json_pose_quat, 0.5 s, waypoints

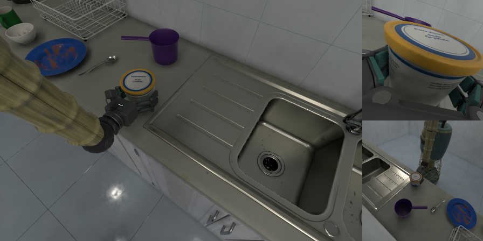R 684 -484 72, 76 -62 -20, -63 -78 1, 104. Camera 224 -501 557, 53 -15 -84, -27 -96 0
{"arm": {"position": [0.684, -0.484, 0.072], "rotation": [0.213, 0.732, -0.256, 0.594], "gripper": 0.104}}

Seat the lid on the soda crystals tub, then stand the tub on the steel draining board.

{"arm": {"position": [0.657, -0.596, 0.086], "rotation": [0.275, 0.699, -0.334, 0.570], "gripper": 0.095}}
